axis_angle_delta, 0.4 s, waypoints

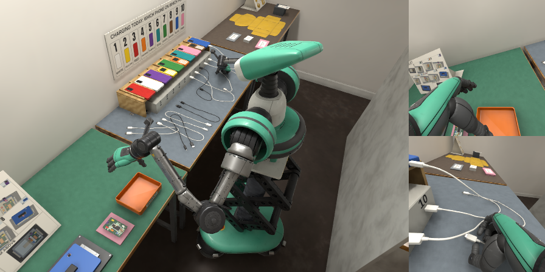R 518 -675 -4, 40 -15 -90, -36 -93 0, 10, tips 17 29 106, 18 65 107, 7 44 74, -10 40 66, -22 39 60. L 436 428 203, 7 -16 -98, -91 -42 0, 96, tips 15 12 123, 21 -106 124, 4 -106 125, -13 -107 122, -28 -104 102. Base. Camera -58 876 1014, 27 -64 -72, -89 -45 6

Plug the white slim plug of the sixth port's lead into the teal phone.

right position: 0.7 -0.2 -0.2; rotation: -0.97 -0.17 -0.18 0.1; gripper: 1.0; thumb: 0.1 0.0 0.0; index: 0.0 0.0 0.0; middle: 0.0 0.0 0.0; ring: 0.0 0.0 0.1; little: 0.0 0.0 0.0
left position: 0.0 0.0 0.0
base: 0.0 0.0 0.0
